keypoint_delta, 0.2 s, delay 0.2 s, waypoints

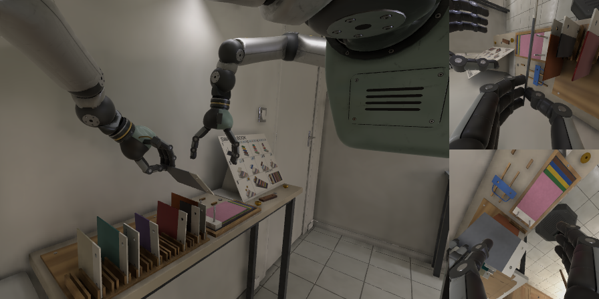R -27 120 685, -7 100 -4, 99 8 9, 108, tips 0 -64 145, 23 62 147, 0 62 147, -23 62 146. L -168 142 638, 49 63 60, -39 78 -49, 0, tips 0 9 144, 23 -5 145, 0 -6 146, -23 -6 146. Base. Camera 1166, 1 14 99, 100 -5 0

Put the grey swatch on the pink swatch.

R499499499509495455482503526t500500500i500499500m500500500r500500500 L507543506526436535519430526t500480489i500512493m500511495r500509496 B500500500
